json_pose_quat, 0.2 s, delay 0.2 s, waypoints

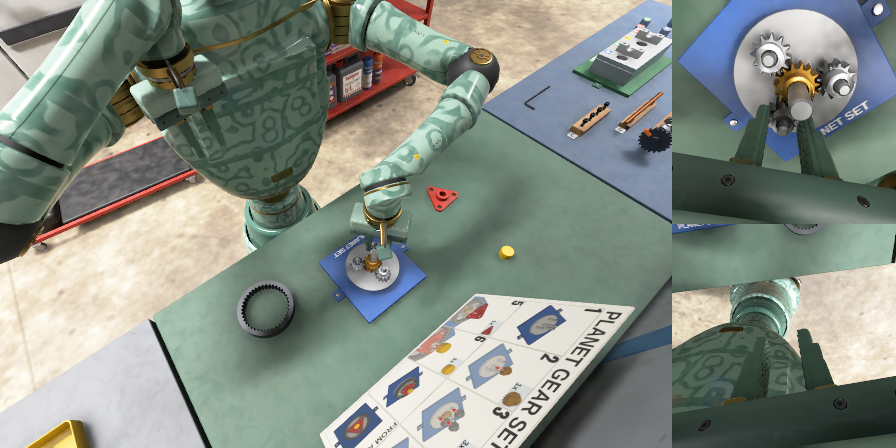R 241 -136 324, 0 0 -100, 19 -98 0, 27. L 445 80 62, 0 1 -100, -74 -68 -1, 27. Base. Camera 703 -162 690, -48 27 -84, 54 84 -4
{"right": {"position": [0.241, -0.136, 0.324], "rotation": [0.000, -0.996, -0.094, -0.001], "gripper": 0.027}, "left": {"position": [0.445, 0.080, 0.062], "rotation": [0.003, -0.915, 0.403, 0.001], "gripper": 0.027}, "base": [0.000, 0.000, 0.000]}

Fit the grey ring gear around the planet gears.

{"right": {"position": [0.242, -0.135, 0.324], "rotation": [-0.001, -0.996, -0.090, -0.001]}, "left": {"position": [0.446, 0.080, 0.084], "rotation": [0.004, -0.917, 0.399, 0.001]}}
